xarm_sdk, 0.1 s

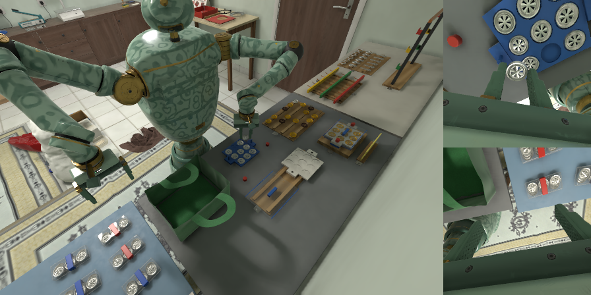R 310 -456 215, 0 0 -100, 0 -100 0, 110. L 340 125 51, 0 0 -100, -71 -71 0, 32. Base. Camera 811 -423 741, -53 44 -73, 68 73 -6
right.set_servo_cartesian([309.6, -455.7, 215.1, 180.0, 0.0, 0.0])
right.set_gripper_position(850)
left.set_servo_cartesian([340.4, 125.1, 50.8, -179.8, 0.3, -45.0])
left.set_gripper_position(251)
base.move(0.0, 0.0, 0.0)

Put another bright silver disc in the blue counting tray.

right.set_servo_cartesian([309.7, -455.7, 215.0, 180.0, 0.0, 0.0])
left.set_servo_cartesian([327.8, 81.8, 48.8, -180.2, 0.1, -45.0])
left.set_gripper_position(228)
